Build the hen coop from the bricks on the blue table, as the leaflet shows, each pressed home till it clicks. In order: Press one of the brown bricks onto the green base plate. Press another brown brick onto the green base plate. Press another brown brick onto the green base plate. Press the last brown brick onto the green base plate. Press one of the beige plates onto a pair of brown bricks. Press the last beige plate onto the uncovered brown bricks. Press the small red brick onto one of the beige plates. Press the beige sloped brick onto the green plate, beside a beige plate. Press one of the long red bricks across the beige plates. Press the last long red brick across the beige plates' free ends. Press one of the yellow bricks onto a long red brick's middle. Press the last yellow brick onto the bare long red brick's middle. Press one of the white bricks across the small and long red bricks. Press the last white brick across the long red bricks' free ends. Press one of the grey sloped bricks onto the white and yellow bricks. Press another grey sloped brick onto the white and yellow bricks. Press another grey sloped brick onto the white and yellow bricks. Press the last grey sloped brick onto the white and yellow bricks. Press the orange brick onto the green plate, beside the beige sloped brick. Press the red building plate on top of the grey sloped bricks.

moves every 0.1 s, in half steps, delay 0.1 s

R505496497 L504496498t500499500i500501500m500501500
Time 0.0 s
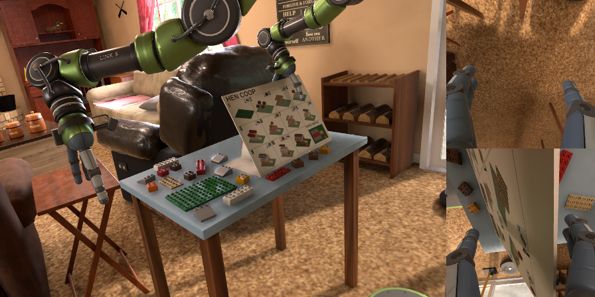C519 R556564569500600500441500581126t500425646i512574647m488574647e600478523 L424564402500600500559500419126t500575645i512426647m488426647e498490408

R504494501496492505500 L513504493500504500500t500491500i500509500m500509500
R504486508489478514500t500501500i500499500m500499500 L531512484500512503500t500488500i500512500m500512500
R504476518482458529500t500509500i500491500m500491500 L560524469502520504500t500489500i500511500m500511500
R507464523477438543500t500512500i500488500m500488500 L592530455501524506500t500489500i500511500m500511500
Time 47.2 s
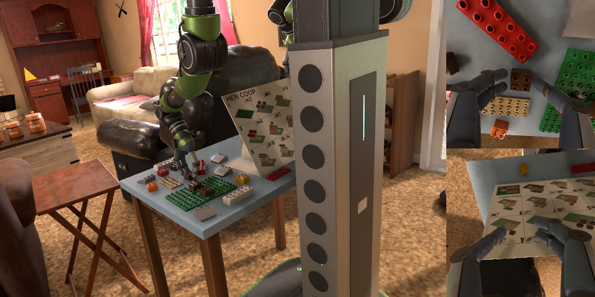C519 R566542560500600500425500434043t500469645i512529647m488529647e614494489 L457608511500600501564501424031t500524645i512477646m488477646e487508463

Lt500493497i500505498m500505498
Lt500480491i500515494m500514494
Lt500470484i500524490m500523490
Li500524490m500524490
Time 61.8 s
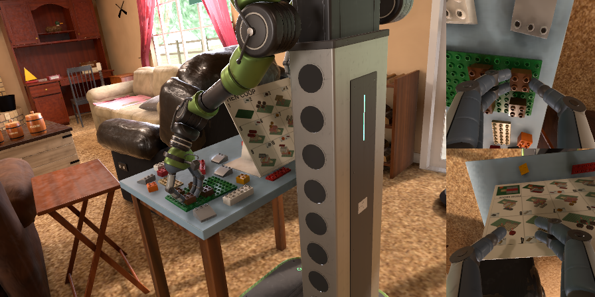C519 R566542560500600500425500434043t500469645i512529647m488529647e614494489 L461606463504600504421505439025t500521644i512479646m488479646e524500423

L499502501
L499504501
L499506499
L501510499
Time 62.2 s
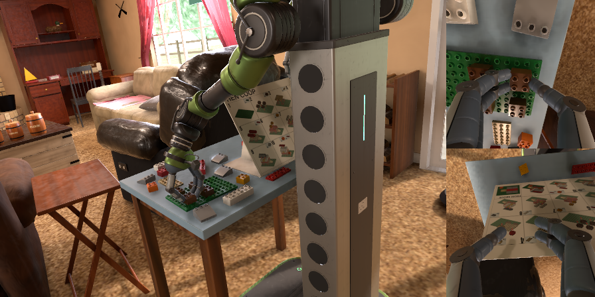C519 R566542560500600500425500434043t500469645i512529647m488529647e614494489 L461606464504600504421505439025t500521644i512479646m488479646e523500424

L501516499
L501520499
L503522497
L503520497t500471486i500525490m500525490
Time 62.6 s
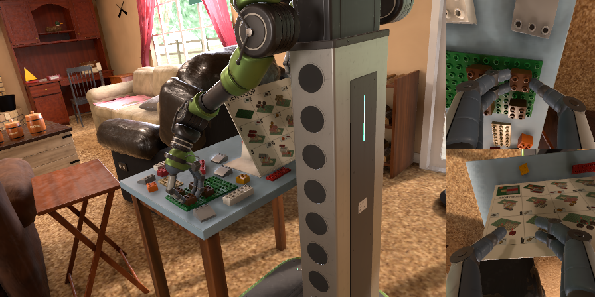C519 R566542560500600500425500434043t500469645i512529647m488529647e614494489 L461607464504600504421505439025t500520644i512479646m488479646e523500424

hold
hold
hold
L503510497t500476490i500521493m500521493
L501502499500500500500t500483494i500515496m500515496
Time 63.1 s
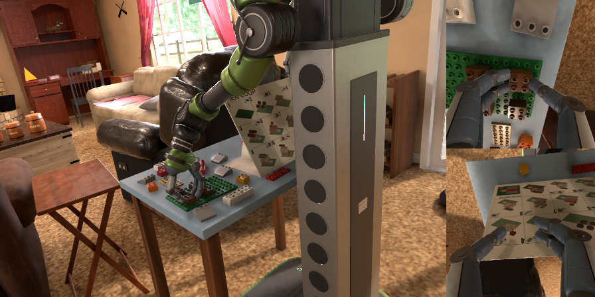C519 R566542560500600500425500434043t500469645i512529647m488529647e614494489 L461607464503600504421505439025t500520643i512478646m488478646e523500424

L501500499t500494498i500505499m500505499
Lt500501500i500499500m500499500
Lt500502500i500498500m500498500
hold
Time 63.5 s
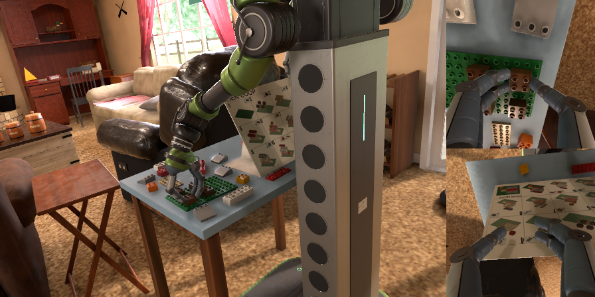C519 R566542560500600500425500434043t500469645i512529647m488529647e614494489 L461607463503600504421505439029t500522644i512476646m488476646e523500423

hold
L500498500
L500486500
L500470500
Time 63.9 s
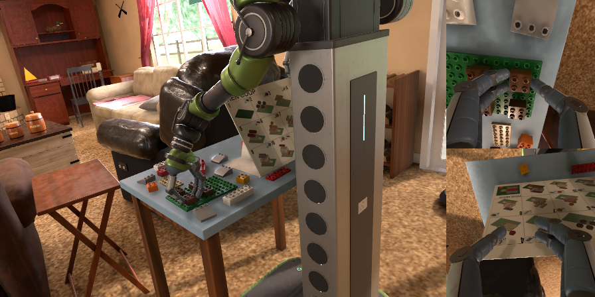C519 R566542560500600500425500434043t500469645i512529647m488529647e614494489 L461607463503600504421505439031t500523644i512476646m488476646e523500423

L497456503
L496452507t500501500i500499500m500499500
L492456517t500502501
L489466523t500503501i500498500m500498500
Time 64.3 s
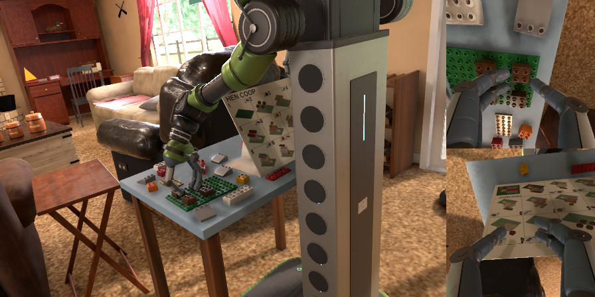C519 R566542560500600500425500434043t500469645i512529647m488529647e614494489 L461599464503600504421505439032t500524644i512475646m488475646e525498421

L491480522t500503501
hold
Lt500502501
hold
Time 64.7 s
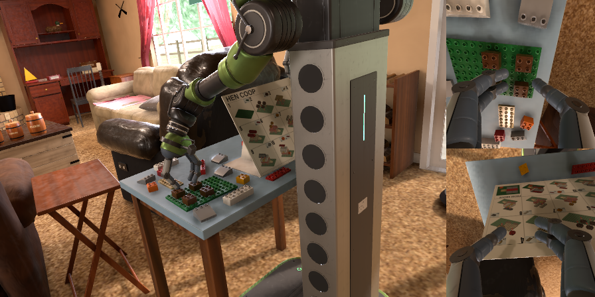C519 R566542560500600500425500434043t500469645i512529647m488529647e614494489 L460596467503600504421505439037t500528645i512474646m488474646e523499420

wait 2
L500500500499500501500
Lt500502501i500498501m500498501
Lt500514503i500486503m500486503
Lt500528504i500469504m500474504
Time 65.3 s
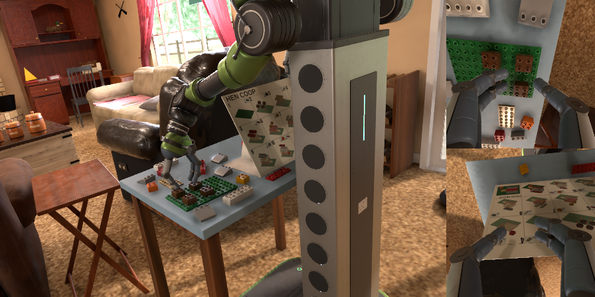C519 R566542560500600500425500434043t500469645i512529647m488529647e614494489 L460596467503600503421504439045t500532647i512470648m488470648e523499420

Lt500537500i500464500m500461500
Lt500532497i500467497m500465497
Lt500521496i500479496
hold
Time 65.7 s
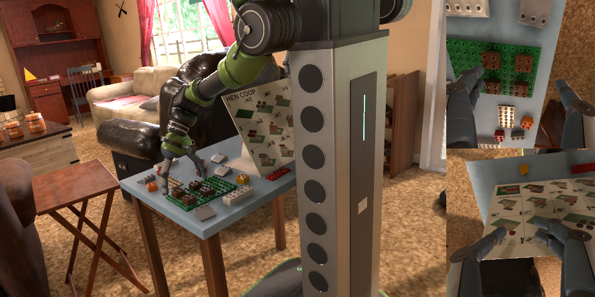C519 R566542560500600500425500434043t500469645i512529647m488529647e614494489 L460596467503600503421504439125t500571647i512430648m488429648e523499420

hold
hold
Lt500492500i500508500m500508500
Lt500488500i500512500m500512500
Lt500489499i500511499m500510499
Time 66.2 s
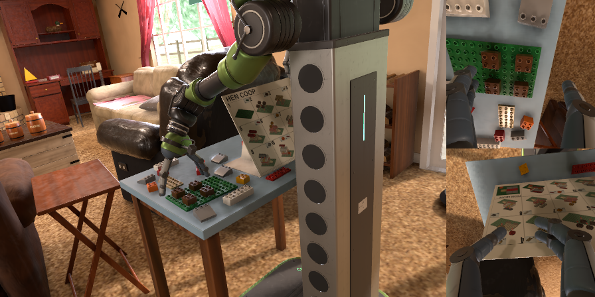C519 R566542560500600500425500434043t500469645i512529647m488529647e614494489 L460596467503600503421504439122t500570646i512431647m488431648e523499420

Lt500490499i500510499m500509499
Lt500489500i500511500m500510500
Lt500488500i500512500m500511500
Lt500488500i500512500m500511500
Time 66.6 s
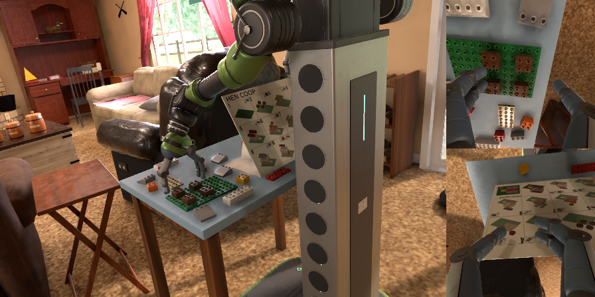C519 R566542560500600500425500434043t500469645i512529647m488529647e614494489 L460596467503600503421504439094t500556646i512445647m488444647e523499420

Lt500488496i500512496m500511498
Lt500488491i500512491m500511493
Lt500486485i500514485m500512488
Lt500488488i500511488m500512486
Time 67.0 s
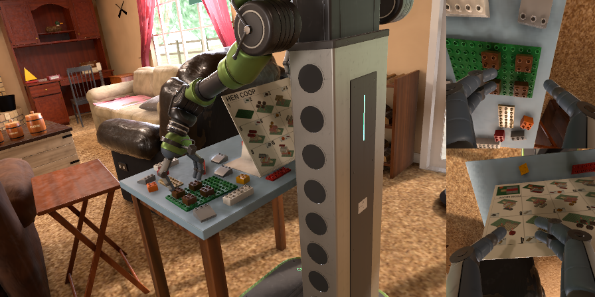C519 R566542560500600500425500434043t500469645i512529647m488529647e614494489 L460596467503600503421504439062t500540640i512462640m488460642e523499420

Lt500496497i500500499m500504497
Lt500495498i500503499m500504499
Lt500499498i500501498m500502497
hold
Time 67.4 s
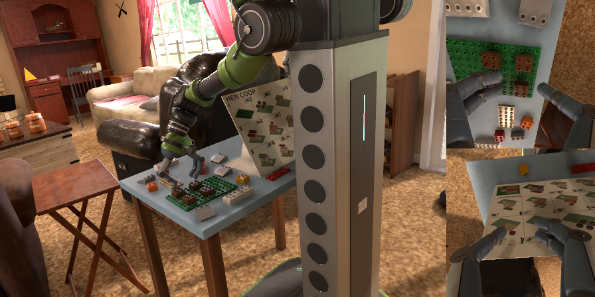C519 R566542560500600500425500434043t500469645i512529647m488529647e614494489 L460596467503600503421504439045t500531632i512469634m488468635e523499420

Lt500500499i500502498m500502497
Lt500495498i500504498
Lt500499500i500501500
L496490507m500501500
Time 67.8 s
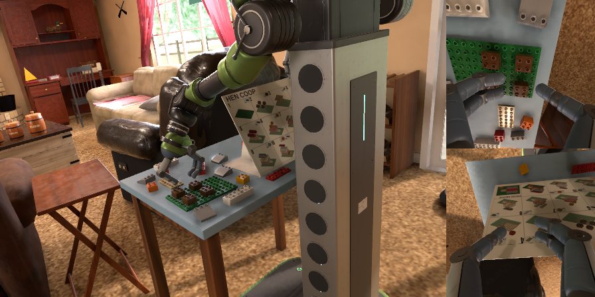C519 R566542560500600500425500434043t500469645i512529647m488529647e614494489 L460596467503600503421504439039t500528629i512472630m488471631e523499420

L489474520
L476464549
L459466585499500501500
L444482615497498503500
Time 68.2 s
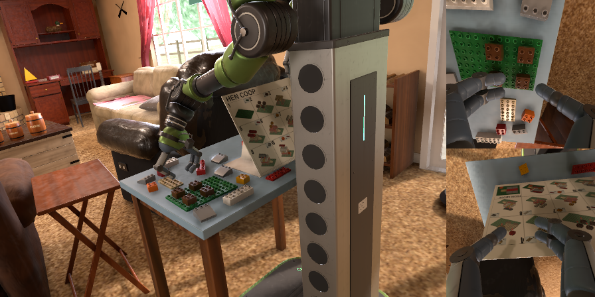C519 R566542560500600500425500434043t500469645i512529647m488529647e614494489 L456591474502600503421504439041t500529630i512472631m488471631e518501422

L435502634
L436524635496498502500
L440546628
L452558601
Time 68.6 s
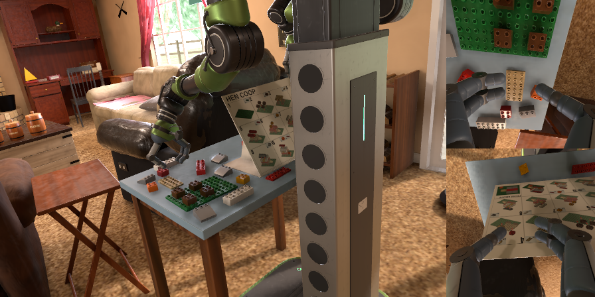C519 R566542560500600500425500434043t500469645i512529647m488529647e614494489 L445594497501600501422501438041t500529630i512472631m488471631e502508439

L468560566499500501500
L484546532
L495526511
hold
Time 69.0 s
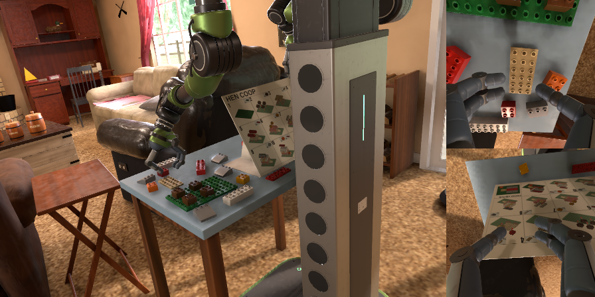C519 R566542560500600500425500434043t500469645i512529647m488529647e614494489 L441603505500600500422500438041t500529630i512472631m488471631e495509451

L501502499
hold
hold
L499514499
L499528499500498500500
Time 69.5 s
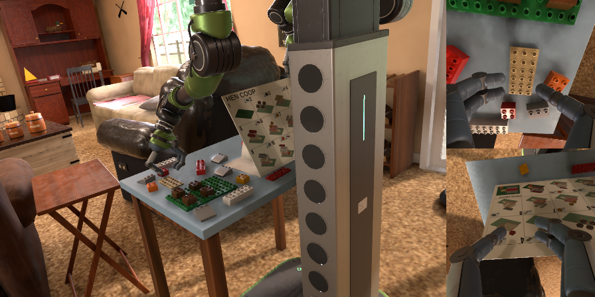C519 R566542560500600500425500434043t500469645i512529647m488529647e614494489 L441604505500600500422500438041t500529630i512472631m488471631e495509451

L500540497
L499540499
L500532497
L500522500
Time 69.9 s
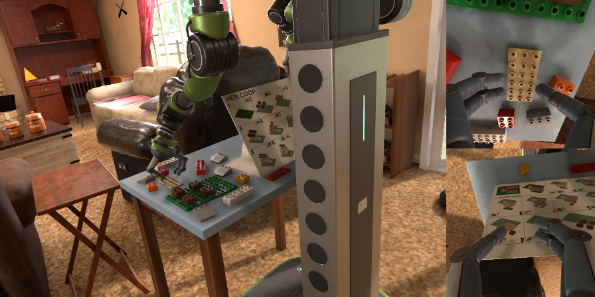C519 R566542560500600500425500434043t500469645i512529647m488529647e614494489 L441610505500600500422500437041t500529630i512472631m488471631e493509454

hold
hold
L501502499
Lt500496500i500504500m500505500
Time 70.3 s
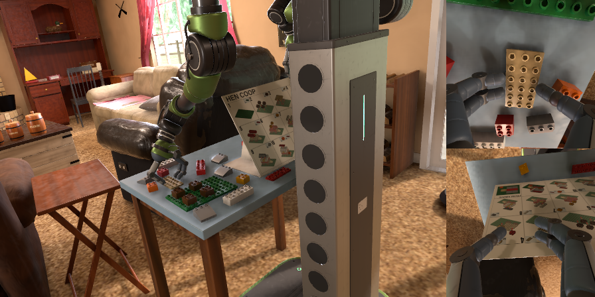C519 R566542560500600500425500434043t500469645i512529647m488529647e614494489 L441612505500600500422500437041t500529630i512472631m488471631e492509455

Lt500489500i500511500m500512500
Lt500497499i500502499m500502499
Lt500499500i500502500m500501500
Lt500496498i500503498m500503498
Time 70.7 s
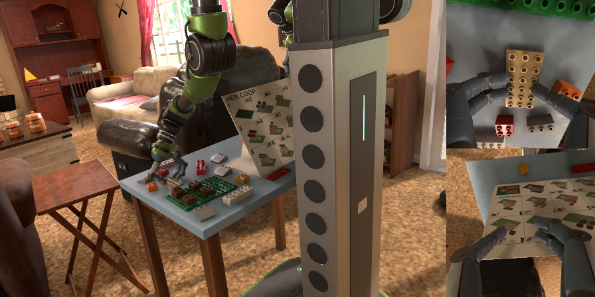C519 R566542560500600500425500434043t500469645i512529647m488529647e614494489 L441612505500600500422500437030t500524629i512477631m488477630e492509455

Lt500494498i500505499m500505499
hold
Lt500494497i500505498m500505498
Lt500493497i500506498m500506498
hold
Lt500492497
hold
Lt500491496i500507497m500507497
hold
Lt500490495i500508497m500508497
L500496500
L500490500
L501476499
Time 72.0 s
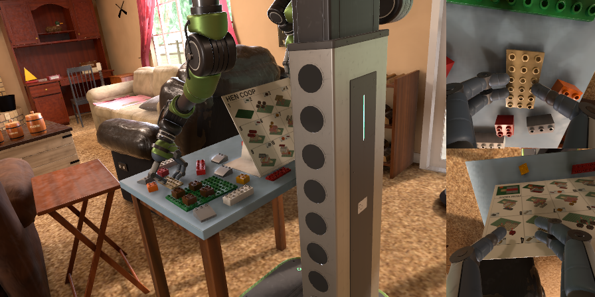C519 R566542560500600500425500434043t500469645i512529647m488529647e614494489 L441612505500600500422500437029t500523629i512477631m488477631e492509455

L503462497
L505446491
L511436480
L524438451
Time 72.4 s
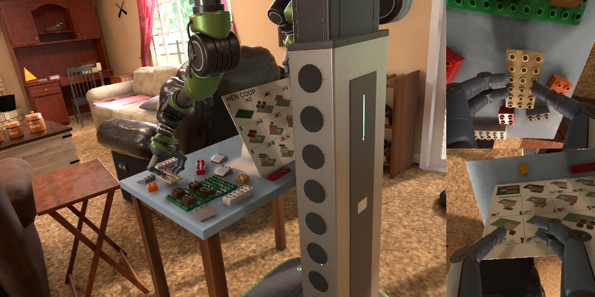C519 R566542560500600500425500434043t500469645i512529647m488529647e614494489 L442604504500600500422500437029t500523629i512477631m488477631e496509450

L539446424501502501500
L552462401
L559478388
L561498385500502500500
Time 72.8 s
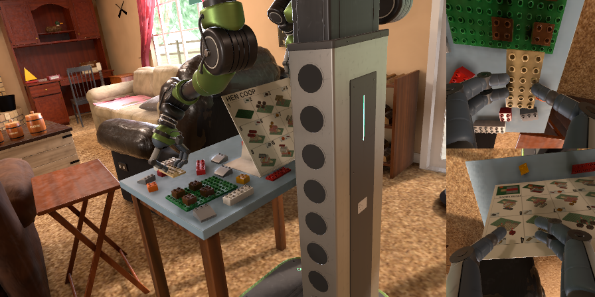C519 R566542560500600500425500434043t500469645i512529647m488529647e614494489 L449596489500600501422500438029t500523629i512477631m488477631e506506433

L559516388500504500500
L547534412
L532542440
L517534470
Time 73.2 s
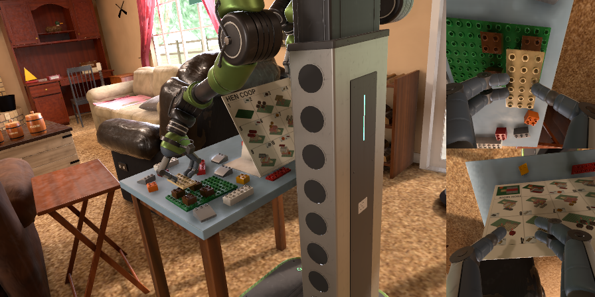C519 R566542560500600500425500434043t500469645i512529647m488529647e614494489 L458601473500600501420501439029t500523629i512477631m488477631e515502422

L507518487
hold
hold
hold
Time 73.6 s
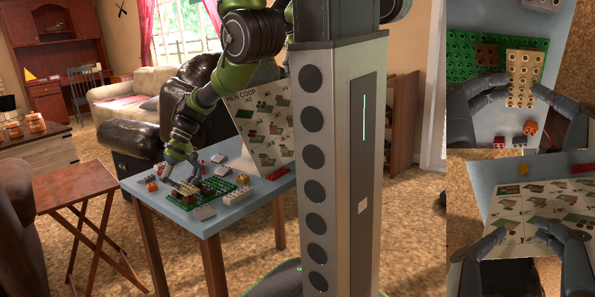C519 R566542560500600500425500434043t500469645i512529647m488529647e614494489 L459603471500600501421500439029t500523629i512477631m488477631e515501422

L501504499497500500500
L500510500
L500512500
L499510501
L500506500
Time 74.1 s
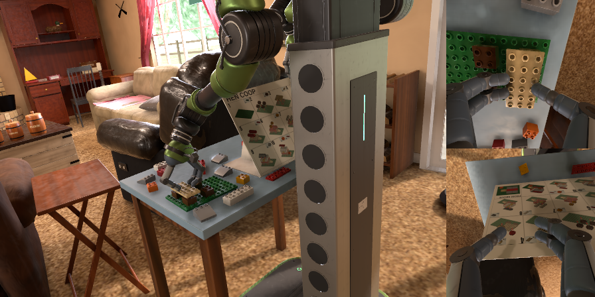C519 R566542560500600500425500434043t500469645i512529647m488529647e614494489 L459605471500600500420500439029t500523629i512477631m488477631e514502423

L501504499
L503502500
L503502503
L500502503
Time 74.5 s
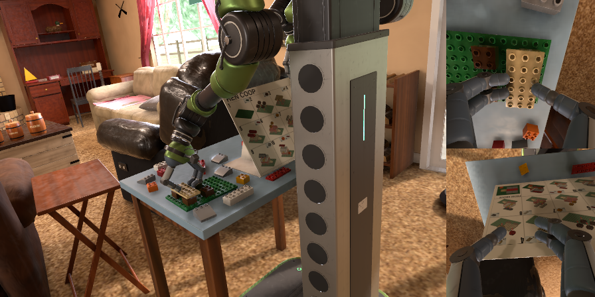C519 R566542560500600500425500434043t500469645i512529647m488529647e614494489 L459605471500600500421500439029t500523629i512477631m488477631e514502423

L497502503
L496502502
L496502499
hold
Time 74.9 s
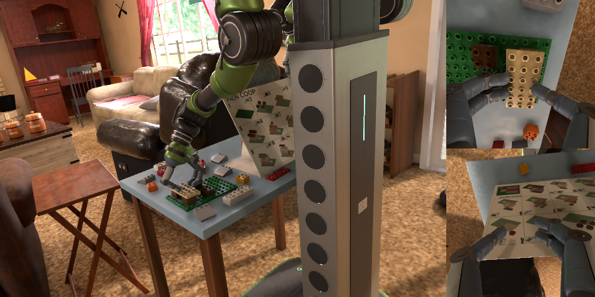C519 R566542560500600500425500434043t500469645i512529647m488529647e614494489 L459605472500600500420500439029t500523629i512477631m488477631e514502423

L501502496
hold
L504506498
L503510500
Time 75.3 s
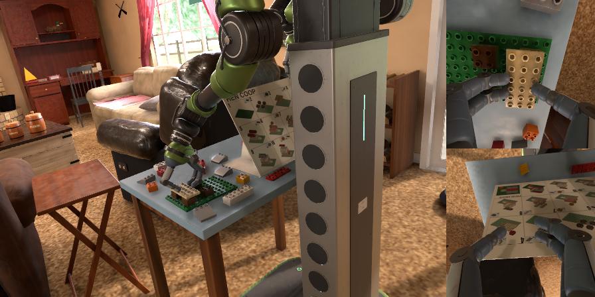C519 R566542560500600500425500434043t500469645i512529647m488529647e614494489 L459605471499600500420500439029t500523629i512477631m488477631e514502423

L503512500
L503512500
hold
hold
L501506499
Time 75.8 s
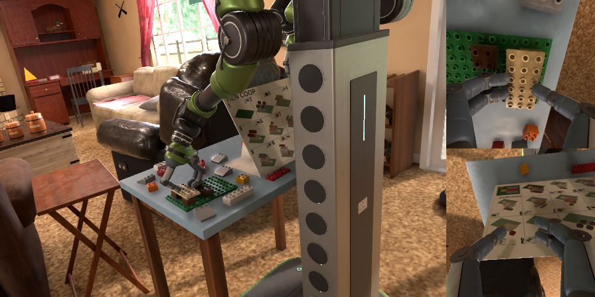C519 R566542560500600500425500434043t500469645i512529647m488529647e614494489 L459606471499600500420499439029t500524628i512477631m488477630e514502423

L501502499500500500500t500492497i500506498m500506498
L501500499t500497499i500502499m500502499
Lt500501500i500499500m500499500
Lt500502500i500498500m500498500
Lt500504500i500497500m500497500
Lt500503500i500497500m500497500
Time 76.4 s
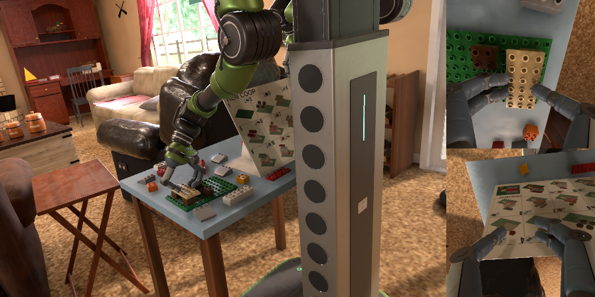C519 R566542560500600500425500434043t500469645i512529647m488529647e614494489 L459606471499600500420499439032t500525628i512476631m488476631e514502423

Lt500502500
Lt500501500
Li500499500m500499500
L497492500t500500501
L499484499t500500501
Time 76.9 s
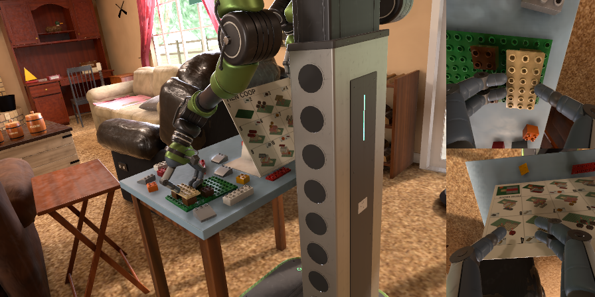C519 R566542560500600500425500434043t500469645i512529647m488529647e614494489 L459605471499600500420499439037t500527629i512473631m488473631e514502423

L496484496
L493490493t500501500
L488498492500498500500
L488500492499498499500
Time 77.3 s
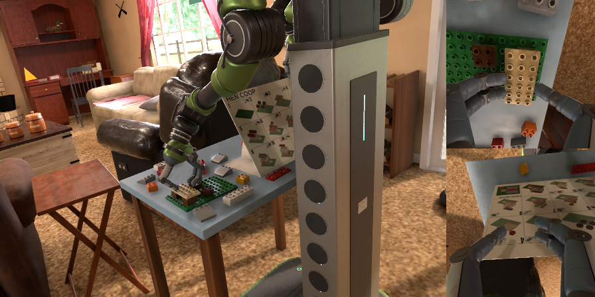C519 R566542560500600500425500434043t500469645i512529647m488529647e614494489 L458603470499600500421499439038t500528629i512473631m488473631e516502423

L491500495
hold
hold
Lt500496500i500504500m500504500
Li500505500m500505500
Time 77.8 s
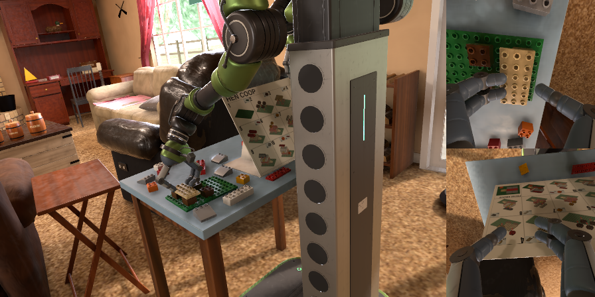C519 R566542560500600500425500434043t500469645i512529647m488529647e614494489 L457603469500600499421499439038t500528629i512473631m488473631e517502424

Lt500495500i500505500m500505500
Lt500495500i500505500m500505500
Lt500496500i500505500m500505500
Lt500496500i500505500m500505500
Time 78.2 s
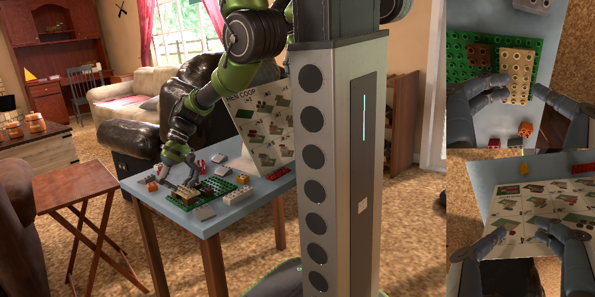C519 R566542560500600500425500434043t500469645i512529647m488529647e614494489 L457603469500600499421499439026t500522629i512479631m488479631e517502424

Lt500496500i500505500m500505500
Lt500496500i500505500m500505500
Lt500496500i500505500m500505500
Lt500496500i500505500m500505500
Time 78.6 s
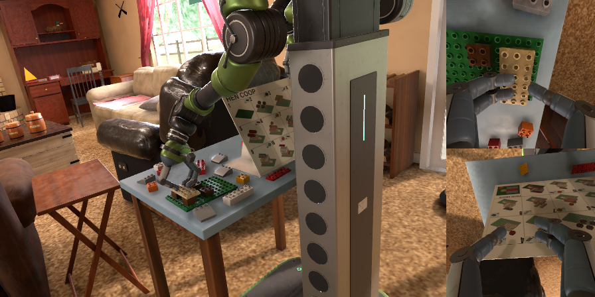C519 R566542560500600500425500434043t500469645i512529647m488529647e614494489 L457603469500600499421499439015t500517629i512485631m488485631e517502424

Lt500496501i500505500m500505500
Lt500496501i500505500m500505500
Lt500495500i500505500m500505500
Lt500495500i500505500m500505500
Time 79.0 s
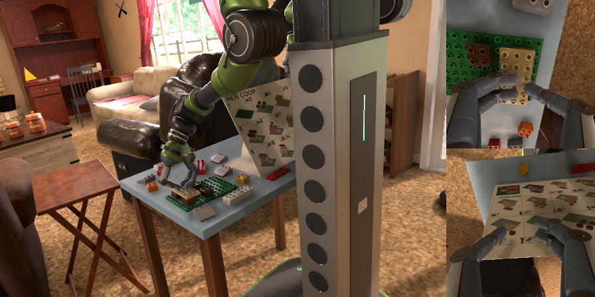C519 R566542560500600500425500434043t500469645i512529647m488529647e614494489 L457603469500600499421499439005t500513630i512491631m488491631e517502424

L500502500t500495500i500504500m500504500
L500508500t500497500i500501500m500501500
L500516500t500497498i500502499m500502499
L500520500t500494496i500505497m500505497
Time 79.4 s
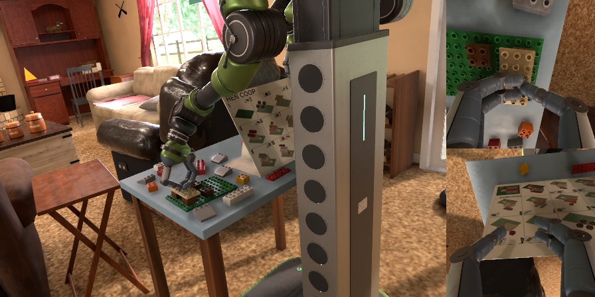C519 R566542560500600500425500434043t500469645i512529647m488529647e614494489 L457604469500600499421499439000t500507630i512495631m488495631e516502424

L501522499t500492494i500508496m500507496
L503526497m500506497
L504528496
L503526494
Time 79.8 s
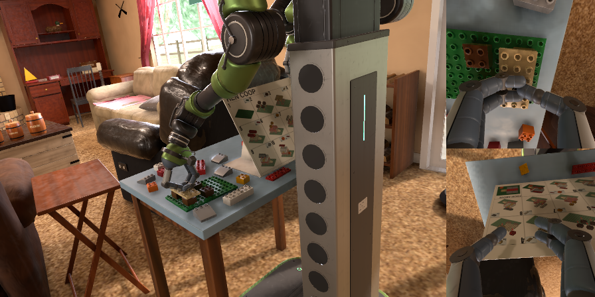C519 R566542560500600500425500434043t500469645i512529647m488529647e614494489 L457606470499600500421499439000t500504626i512499627m488498627e515502425

Lt500495498
Li500503501
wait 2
Rt500498501i500502501m500502501
Rt500487503i500513503m500513503
